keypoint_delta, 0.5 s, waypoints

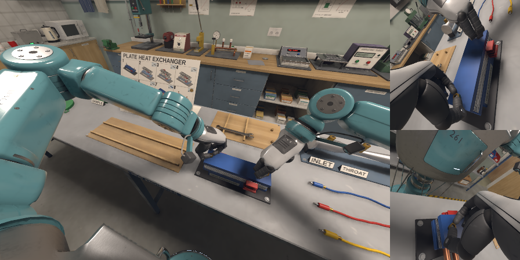R 205 359 186, 1 100 0, -91 1 -42, 2, tips 18 34 106, 18 58 108, 7 44 70. L 53 360 251, -1 100 -1, -91 -1 -43, 2, tips 18 -34 106, 18 -58 108, 7 -44 70. Base. Head 22 44. Camera 439, 0 69 72, 100 0 0

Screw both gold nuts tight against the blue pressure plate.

R503501501495500484502500515t500506497i501493496m500500494 L502500499504499517497499486t500494497i501507497m500500494 B500500500
